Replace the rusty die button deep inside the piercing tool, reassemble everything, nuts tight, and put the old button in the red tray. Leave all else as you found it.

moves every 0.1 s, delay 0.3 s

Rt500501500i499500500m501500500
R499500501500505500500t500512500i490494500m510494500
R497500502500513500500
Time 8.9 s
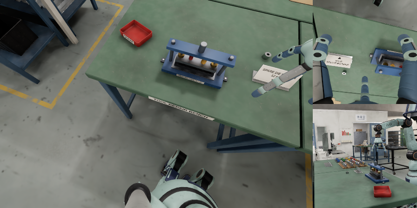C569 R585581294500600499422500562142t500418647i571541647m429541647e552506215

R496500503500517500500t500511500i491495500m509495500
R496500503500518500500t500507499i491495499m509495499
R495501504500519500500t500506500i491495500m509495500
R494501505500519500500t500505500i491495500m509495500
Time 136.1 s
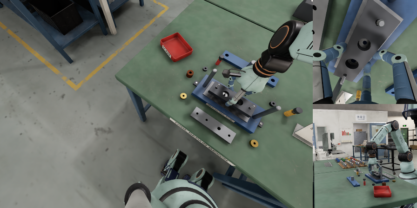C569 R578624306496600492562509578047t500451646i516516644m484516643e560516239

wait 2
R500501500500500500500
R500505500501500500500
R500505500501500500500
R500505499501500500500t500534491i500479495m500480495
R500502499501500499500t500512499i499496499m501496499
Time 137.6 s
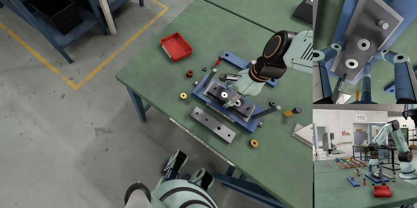C569 R578627306501600500562499579060t500445646i522520644m478519644e558514237

R500498500t500510500i494495500m506495500
R500485500500501500500t500514500i490493500m510493500
R499471503500503501500t500512500m510494500
R496461508499504501500t500499500i490494500m510494500
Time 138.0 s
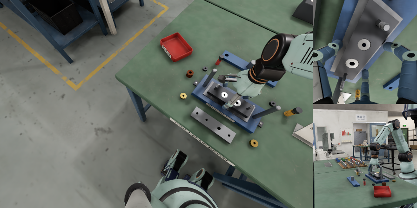C569 R578627306504600503562495579092t500442646i544527647m456526646e558513235

R492458515499503501500i490494500m510494500
R488462524499503501500i490494500m510494500
R485471532499503501500i490494500m510494500
R482481539499503501500t500507500i496498499m504498499
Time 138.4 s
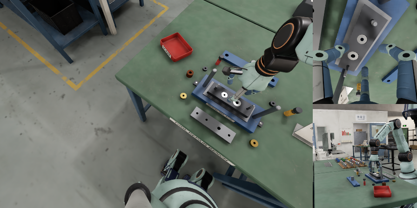C569 R577616308503600502564496576068t500454647i535520647m465520647e556512232

R479491543500504501500t500519497i485491493m515492493
R478501544500504501500t500510500i497498500m503498500
R480511542500503501500t500512500
R482523538500503501500t500510501
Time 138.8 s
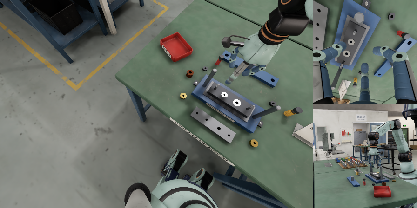C569 R570602323502600501569498573053t500451647i523514646m477513646e555516242

R485532531500503501500t500511500
R490540521500503501500t500509500i499500500m501500500
R495544513500503501500t500511496i484491492m516491492
R498540506500504501500t500503500i501500500m500501500
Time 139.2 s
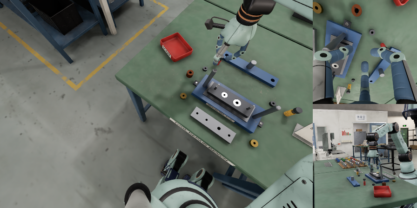C569 R562606339501600500572500570038t500466646i520511646m480511646e554524254

R499533502t500507498i492495496m508495496
R500518500501502500500t500498502i509505504m491505504
hold
R500500499500500500500t500497502m493504503
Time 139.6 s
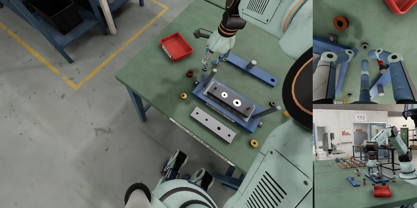C569 R559624345500600498576501566018t500478644i512507643m488507643e554532264

hold
R500501500
R500507500
R500514500
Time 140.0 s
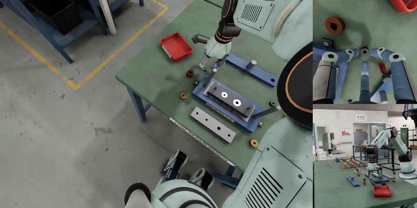C569 R559629345500600499577501564030t500476646i520511646m480511646e554533265

R500514500
R500510500
hold
hold
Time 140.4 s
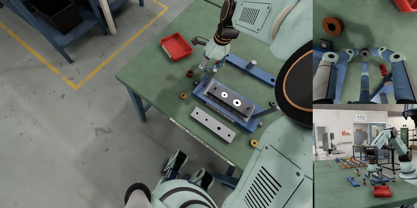C569 R559632345500600499576501564032t500476647i521512647m480512646e554534266

Rt500505500i496498500m504498500
hold
Rt500505500
Rt500505500i496498500m504498500
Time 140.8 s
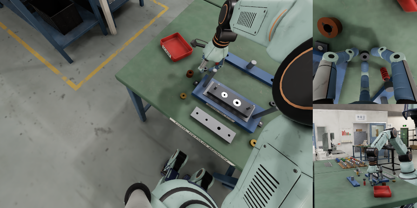C569 R559634345499600499576501564031t500476647i520512647m480512646e554535267

Rt500505500i496498500m504498500
Rt500501500i499500500m500499500
Rt500503498i495497498m504497498
R500503500t500506497i491495496m508495496
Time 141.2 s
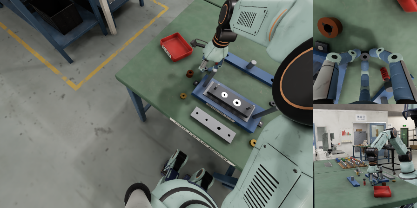C569 R559634345499600499576501564021t500482647i516509646m484510646e554535267

R500502500t500507496i491495495m509495495
R500500500t500507497
R500497500i493496496
R500493500
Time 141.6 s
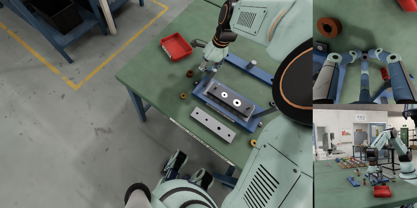C569 R559634345499600499576501564017t500484646i514508646m485508646e554535267

R499490500
R499493500
hold
hold
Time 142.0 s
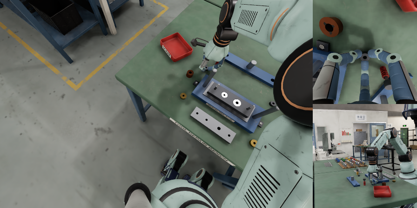C569 R559632345500600499576501564016t500484646i514508645m486508645e554534266

R501485499
R501468498
R500457496
R500452492
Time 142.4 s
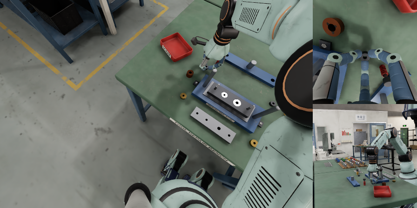C569 R558631345500600499576501564016t500484646i514508645m486508645e554534266

R501452487
R502454480
R503461471
R503470462
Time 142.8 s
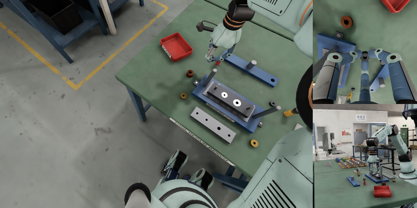C569 R559611343500600499576501564016t500484646i514508645m486508645e553528260

R504485456
R504500454
R503520463
R502535474
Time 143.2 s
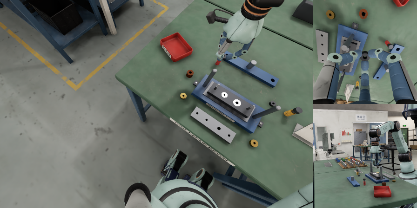C569 R560596329500600500576501564016t500484646i514508645m486508645e553518246

R501539486
R501532495
R500518498
R500505500
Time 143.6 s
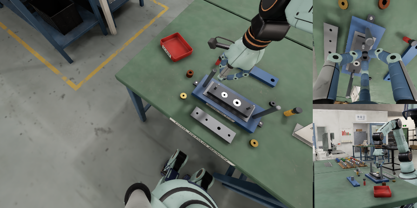C569 R561606314499600499576501564016t500484646i514508645m486508645e553512234

R500500500
R500500500
hold
R500501500
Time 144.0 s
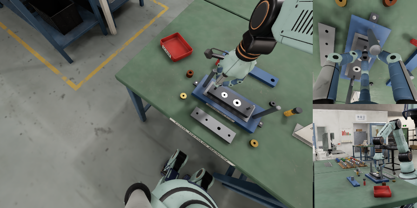C569 R561613314499600499576501564016t500484646i514508645m486508645e554513236

R500502500
R500504500
R500504500
R500503500
R500503500
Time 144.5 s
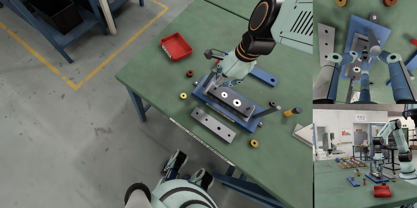C569 R561614314499600499576501564016t500484646i514508645m486508645e554513236

hold
hold
hold
R500507500
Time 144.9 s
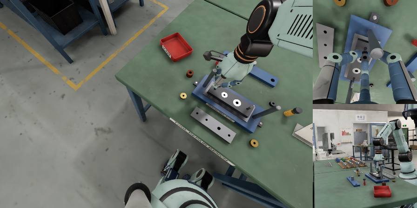C569 R561615314499600499576501564016t500484646i514508645m486508645e554513236

R500514500
R500517500
R500517500t500506498i492497497m508494496
R501512500
R501507500t500504498i494498497m506496497
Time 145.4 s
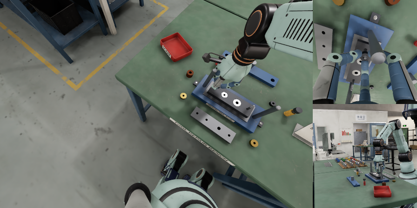C569 R561618314499600499576501564016t500484646i514508645m486508645e554514238

R500503500t500502499i498499499m502499499
Rt500499500i501500500m499501500
Rt500497500i503501500m498502500
Rt500495500i504502500m496503500
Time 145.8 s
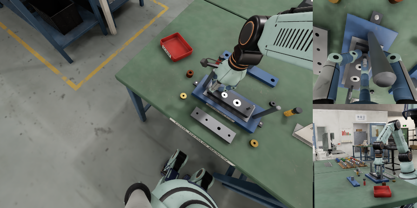C569 R562624314499600499576501564017t500484646i514508646m485508646e555515240

Ri504502500m497502500
Rt500496500m497502500
Ri503501500
R502500500500499500500t500498500m498501500
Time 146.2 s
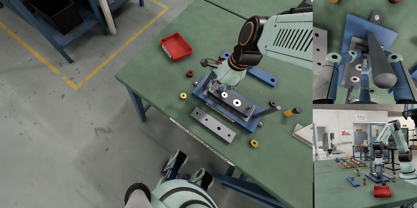C569 R562624314499600499576501564021t500482646i516509645m484510645e555515240

R512495498500497500500t500498501
R524490495500494500500
R537492492500492500500i500501501m500500501
R546497491500492500500t500499500i501501501m499500501
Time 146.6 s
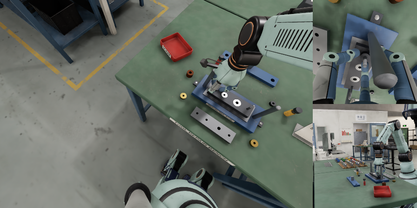C569 R562624314499600499576501565027t500479645i519510645m481511645e555515240

R548499490500492500500t500499500
R550500490500492499500
R550500490500492499500
R549500490500492499500
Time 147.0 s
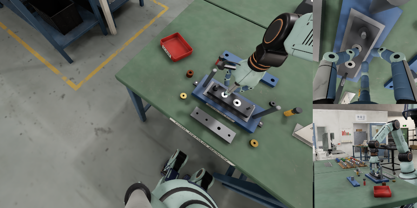C569 R577621311499600499569502572030t500477646i520511646m480512646e558515238

R549500490500493499500
R549500489500493499500
R549504490500492499500
R546508491500492499500
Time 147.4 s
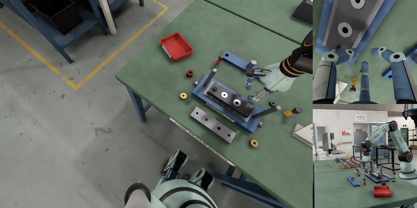C569 R598621306499600499559501580031t500476646i520512646m480511646e564516238

R533516493499492499500
R519521496499493499500
R508515499500496499500
R502505500
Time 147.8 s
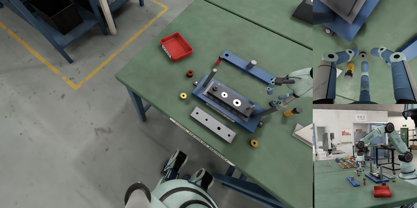C569 R621623302499600499548501587031t500476646i520512646m480511646e574522241

hold
R499500500500500500500
R500502500
R500509500
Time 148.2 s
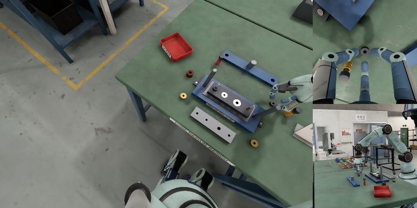C569 R625629301500600499544501590031t500476646i520512646m480511646e576523243

R500515501
R500514501
R499510500
hold
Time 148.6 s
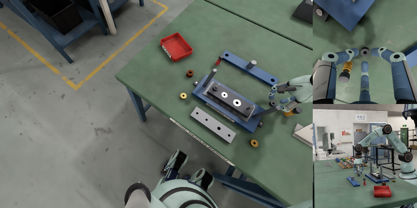C569 R625630301500600499544501590031t500476646i520512646m480511646e577524243

hold
R500503500t500504501i497498501m504498501
hold
Rt500504500m504498500
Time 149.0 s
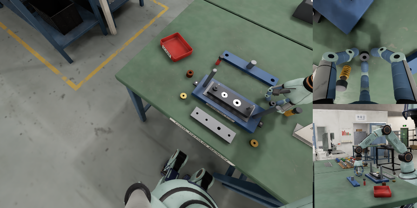C569 R625634301500600499544501590031t500476646i520512646m479512646e578525245

Rt500506500i496497500m505497500
Ri495497500m505497500
Rt500503499i496497498m505498498
Rt500506497i492495496m508495496
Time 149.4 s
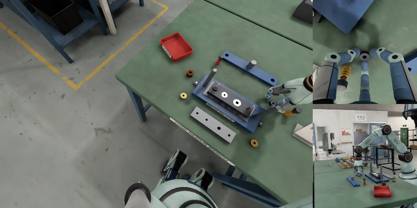C569 R625634301500600499544501590024t500480647i518510647m483510647e578525245

Rt500507496i490495495m510494495
R500502500i491495496m508495496
R500500500
R500497500
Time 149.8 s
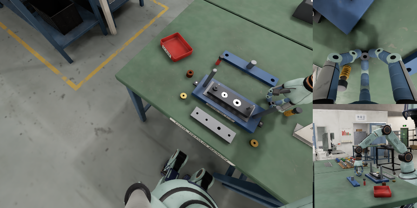C569 R625634301500600499544501590018t500483646i515508646m486508646e578525245

R500493500
R500491500
R500494500
hold
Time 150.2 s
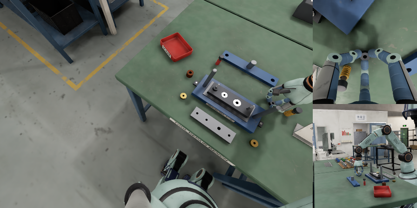C569 R625634301500600499544501590016t500484646i515508646m486508646e577525244

hold
R499484499
R498468499
R494457498
